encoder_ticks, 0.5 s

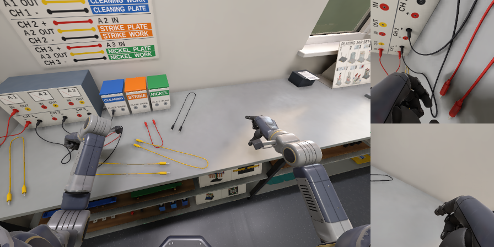R joints 85 36 -79 112 35 -48 12, 535 -276 108, 47 15 -87, 88 0 48, 72, tips 15 -12 123, 16 105 124, 6 44 74, -10 40 66, -21 39 60. L joints 43 34 -42 88 -26 -102 21, 460 454 39, -41 40 -82, -70 -71 0, 10, tips 17 -30 106, 18 -65 108, 6 -44 74, -10 -40 66, -21 -39 60. Torso joints 501. Base. Head 0 46. Camera 113 0 583, 70 0 -72, 0 -100 0
3012,2454,1145,3328,2446,1501,2187,72,15,-12,123,16,105,124,6,44,74,-10,40,66,-21,39,60,2535,2438,1565,3049,1748,884,2290,10,17,-30,106,18,-65,108,6,-44,74,-10,-40,66,-21,-39,60,501,0,0,2048,2047,2569

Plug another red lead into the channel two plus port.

3012,2454,1145,3328,2446,1501,2187,71,15,-12,123,16,106,124,6,43,75,-9,41,67,-21,39,60,2479,2444,1500,2915,1660,881,2313,6,18,-31,106,18,-63,108,6,-44,74,-10,-41,66,-21,-39,60,501,0,0,2048,2047,2570
